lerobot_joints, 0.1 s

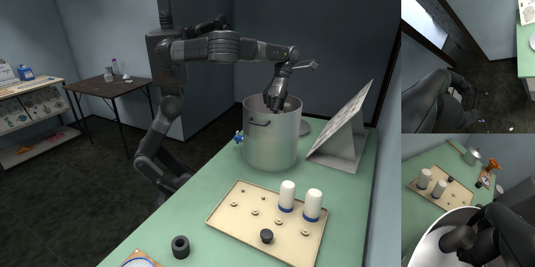R joints 105 53 -117 90 87 -110 160, 422 -421 243, 0 0 -100, -61 -80 0, 28, tips 13 17 124, 15 75 125, 7 45 63, -10 43 56, -22 42 51. L joints 66 83 -50 130 72 -78 47, 385 332 339, 0 0 -100, -100 0 0, 26, tips 15 -26 124, 24 -67 125, 6 -67 125, -10 -41 66, -21 -39 60. Torso joints 367. Base. Camera 143 -1261 641, -3 88 -48, 100 -2 -8
{"right_j1.pos": 105.1, "right_j2.pos": 53.3, "right_j3.pos": -117.1, "right_j4.pos": 90.1, "right_j5.pos": 86.9, "right_j6.pos": -110.0, "right_j7.pos": 160.2, "right_grip.pos": 29, "right_thumb_x.pos": 13.5, "right_thumb_y.pos": 17.3, "right_thumb_z.pos": 124.4, "right_index_x.pos": 14.7, "right_index_y.pos": 75.1, "right_index_z.pos": 125.5, "right_middle_x.pos": 6.6, "right_middle_y.pos": 45.0, "right_middle_z.pos": 62.8, "right_ring_x.pos": -10.1, "right_ring_y.pos": 43.2, "right_ring_z.pos": 55.9, "right_little_x.pos": -21.7, "right_little_y.pos": 41.5, "right_little_z.pos": 51.0, "left_j1.pos": 66.1, "left_j2.pos": 83.2, "left_j3.pos": -49.8, "left_j4.pos": 130.2, "left_j5.pos": 71.8, "left_j6.pos": -78.3, "left_j7.pos": 46.6, "left_grip.pos": 27, "left_thumb_x.pos": 14.6, "left_thumb_y.pos": -26.3, "left_thumb_z.pos": 124.4, "left_index_x.pos": 23.7, "left_index_y.pos": -67.2, "left_index_z.pos": 125.2, "left_middle_x.pos": 6.5, "left_middle_y.pos": -67.2, "left_middle_z.pos": 125.3, "left_ring_x.pos": -9.6, "left_ring_y.pos": -40.7, "left_ring_z.pos": 65.8, "left_little_x.pos": -20.9, "left_little_y.pos": -38.9, "left_little_z.pos": 59.8, "t1.pos": 366.8, "forward.pos": 0.0, "left.pos": 0.0, "turn_left.pos": 0.0}

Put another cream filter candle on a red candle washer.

{"right_j1.pos": 105.2, "right_j2.pos": 52.5, "right_j3.pos": -117.5, "right_j4.pos": 88.5, "right_j5.pos": 88.6, "right_j6.pos": -110.5, "right_j7.pos": 162.3, "right_grip.pos": 30, "right_thumb_x.pos": 14.0, "right_thumb_y.pos": 15.8, "right_thumb_z.pos": 124.4, "right_index_x.pos": 14.8, "right_index_y.pos": 76.1, "right_index_z.pos": 125.5, "right_middle_x.pos": 6.6, "right_middle_y.pos": 44.5, "right_middle_z.pos": 62.8, "right_ring_x.pos": -10.4, "right_ring_y.pos": 42.7, "right_ring_z.pos": 56.1, "right_little_x.pos": -21.3, "right_little_y.pos": 41.5, "right_little_z.pos": 51.0, "left_j1.pos": 66.2, "left_j2.pos": 83.2, "left_j3.pos": -49.7, "left_j4.pos": 130.2, "left_j5.pos": 71.9, "left_j6.pos": -78.4, "left_j7.pos": 46.7, "left_grip.pos": 27, "left_thumb_x.pos": 14.7, "left_thumb_y.pos": -26.1, "left_thumb_z.pos": 124.4, "left_index_x.pos": 24.1, "left_index_y.pos": -68.0, "left_index_z.pos": 124.9, "left_middle_x.pos": 6.5, "left_middle_y.pos": -67.3, "left_middle_z.pos": 125.3, "left_ring_x.pos": -9.7, "left_ring_y.pos": -40.8, "left_ring_z.pos": 65.8, "left_little_x.pos": -21.1, "left_little_y.pos": -39.3, "left_little_z.pos": 59.4, "t1.pos": 366.5, "forward.pos": 0.1, "left.pos": 0.1, "turn_left.pos": 0.0}
